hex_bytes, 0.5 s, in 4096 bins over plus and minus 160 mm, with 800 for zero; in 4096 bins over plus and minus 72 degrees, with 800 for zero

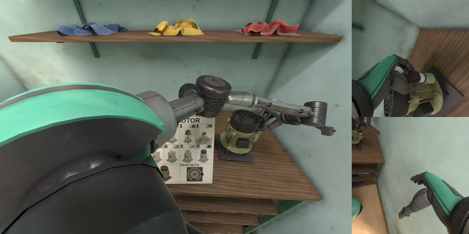R 420 105 -261, 0 100 0, 76 0 66, 96, tips 15 -12 123, 21 106 124, 4 106 125, -13 107 122, -28 104 102. L 394 412 434, -38 90 21, -37 6 -93, 28, tips 15 -24 124, 25 -68 126, 6 -66 124, -11 -43 55, -22 -42 50. Base. Head 57 39. Camera 586, 0 63 77, 100 1 0

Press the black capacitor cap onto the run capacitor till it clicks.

8008008008008008000008008008008008008008008008008008008008008008007CE7F5794800800800DCE7F385D83280D7D48128027D3814800800800800800800800800800800800
